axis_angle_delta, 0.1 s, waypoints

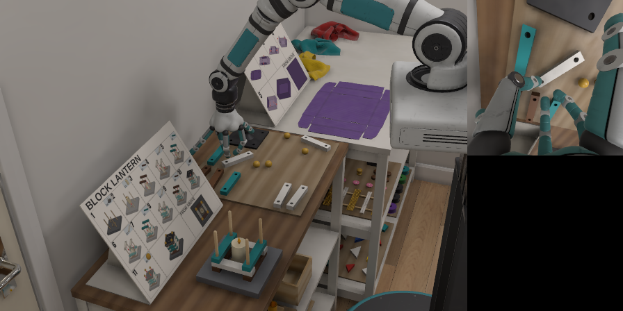R 644 -173 66, 0 0 -100, -70 72 0, 30, tips 0 -23 147, 112 -36 129, 14 18 146, -13 19 147, -113 -36 129. Base. Camera 230 1394 1074, 21 -82 -54, -98 -22 -5

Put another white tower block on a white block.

position: 0.0 0.1 -1.5; gripper: 3.0; thumb: 0.0 0.1 0.0; index: 0.0 0.0 0.0; middle: 0.0 0.0 0.0; ring: 0.0 0.0 0.0; little: 0.0 0.0 0.0
base: 0.0 0.0 0.0
